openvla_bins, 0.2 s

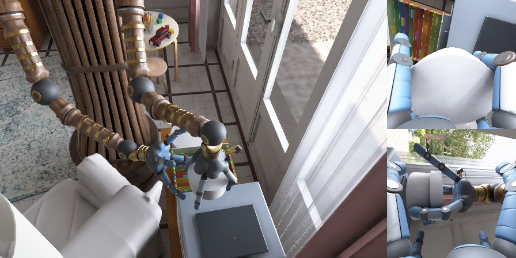R -13 125 1101, 91 14 -39, -39 -6 -92, 195, tips 0 -129 166, 129 0 166, 0 129 166, -129 0 166. L 57 197 1140, -2 65 76, 93 30 -23, 135, tips 0 79 179, 129 0 171, 0 -75 179, -115 0 177. Camera 1492, 2 -65 -76

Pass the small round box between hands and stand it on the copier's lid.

143 131 122 137 129 124 255 128 130 129 126 128 129 128 126 129 130 128 129 128 128 128 128 128 128 157 128 128 128 128 128 128 128 128 128 128 128 128
